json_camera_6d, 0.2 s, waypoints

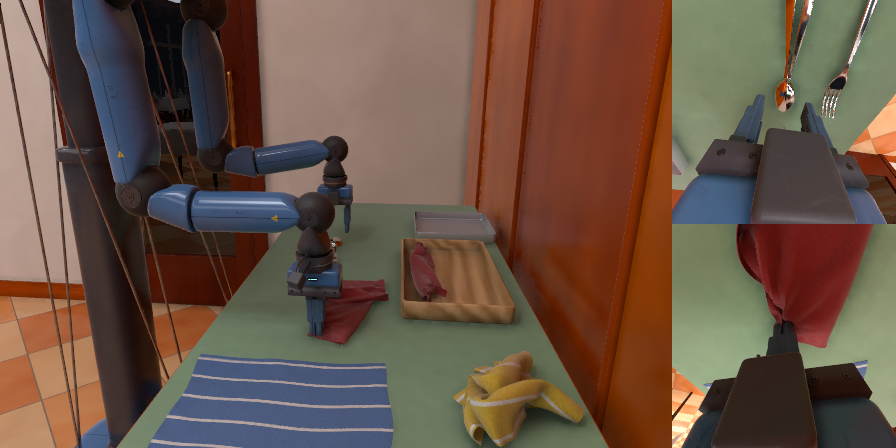R -37 194 925, 1 96 29, 99 3 -13, 2. L -1 10 1398, 2 96 29, -99 -2 13, 54. Base. Camera 468, -1 -96 -29
{"right": {"position": [-0.037, 0.194, 0.925], "rotation": [0.133, -0.291, 0.948, 0.991, 0.027, -0.130], "gripper": 0.002}, "left": {"position": [-0.001, 0.010, 1.398], "rotation": [-0.132, 0.293, -0.947, -0.991, -0.024, 0.130], "gripper": 0.054}, "base": [0.000, 0.000, 0.000]}

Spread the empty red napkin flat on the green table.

{"right": {"position": [-0.038, 0.197, 0.926], "rotation": [0.131, -0.286, 0.949, 0.991, 0.031, -0.128], "gripper": 0.000}, "left": {"position": [-0.001, 0.000, 1.388], "rotation": [-0.131, 0.287, -0.949, -0.991, -0.029, 0.128], "gripper": 0.054}, "base": [0.000, 0.000, 0.000]}
